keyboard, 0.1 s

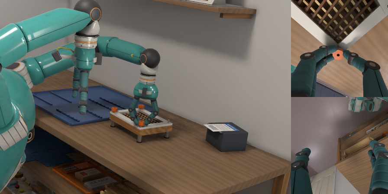R -133 368 1245, 0 100 0, -20 0 98, 126, tips 0 -75 146, 12 74 147, -12 74 147. L 50 554 1698, -1 100 0, 98 1 -19, 14, tips 0 15 145, 12 -13 145, -12 -18 147. Base. Camera 637, 3 26 96, 99 -11 0

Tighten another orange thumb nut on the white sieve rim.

L> s1 e12 x13
